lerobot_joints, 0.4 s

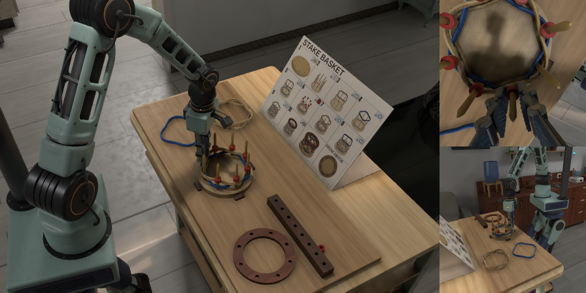R joints -47 30 -14 115 13 37 61, 387 251 926, -1 1 -100, -61 -80 0, 18. Torso joints 397. Base. Camera 164 -657 1874, 21 68 -70, 96 -29 0
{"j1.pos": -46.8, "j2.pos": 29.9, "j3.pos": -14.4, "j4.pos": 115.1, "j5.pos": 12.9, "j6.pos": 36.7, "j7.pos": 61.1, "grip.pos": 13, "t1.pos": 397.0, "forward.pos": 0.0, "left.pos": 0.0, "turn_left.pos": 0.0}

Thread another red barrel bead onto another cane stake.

{"j1.pos": -46.7, "j2.pos": 29.9, "j3.pos": -14.3, "j4.pos": 115.1, "j5.pos": 13.0, "j6.pos": 36.6, "j7.pos": 61.0, "grip.pos": 20, "t1.pos": 396.9, "forward.pos": 0.0, "left.pos": 0.0, "turn_left.pos": 0.0}
